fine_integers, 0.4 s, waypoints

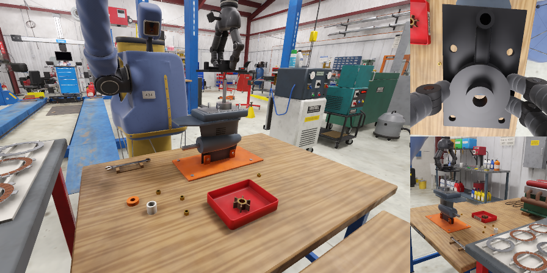R 595 135 406, 0 -1 -100, -100 2 0, 64, tips 0 -44 176, 15 43 178, -15 43 178. Camera 1212 -309 384, -81 47 -33, 50 87 2
59514,13519,40561,21944,-22398,83,6421,0,-4401,17629,1517,4260,17778,-1517,4280,17807

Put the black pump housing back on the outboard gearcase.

59192,13804,32269,21946,-22370,-40,4949,0,-2307,17224,1517,2592,17492,-1517,2610,17524
